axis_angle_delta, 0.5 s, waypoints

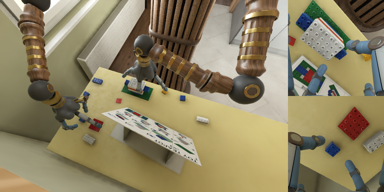R 685 -331 751, 1 15 -99, 100 -7 0, 75, tips 0 -47 179, 146 0 158, 0 47 178, -146 0 158. L 378 -63 811, 0 -1 -100, -100 1 0, 73, tips 0 46 179, 129 0 171, 0 -47 178, -135 0 167. Base. Camera 785 94 1493, -43 -16 -89, -35 94 0

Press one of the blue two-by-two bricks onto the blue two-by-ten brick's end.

right position: 0.0 0.1 0.0; gripper: 7.5; thumb: 0.0 0.0 -0.1; index: -0.1 0.0 0.1; middle: 0.0 0.0 -0.1; ring: 0.0 0.0 0.1
left position: -2.3 15.6 -1.9; rotation: -0.50 -0.05 0.86 10.1; gripper: 7.4; thumb: 0.0 0.1 0.0; index: 1.7 0.0 -1.4; middle: 0.0 0.0 0.1; ring: -1.1 0.0 -0.9
base: 0.0 0.0 0.0
